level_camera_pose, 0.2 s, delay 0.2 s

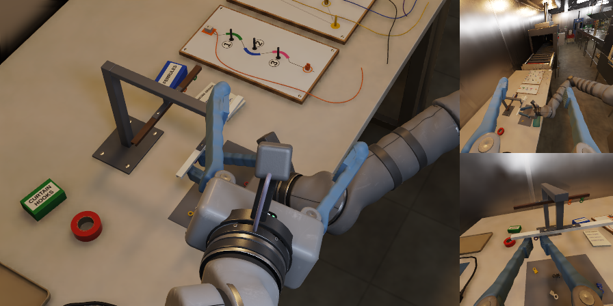R -100 1010 746, -82 26 50, 52 0 85, 17. L 27 538 437, 23 24 94, 90 31 -30, 124. Camera 1142, -4 79 61, 100 5 0
R475752437418526550552500585017 L507635359523524594590531470124

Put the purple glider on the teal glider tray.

R475752437418526550552500585000
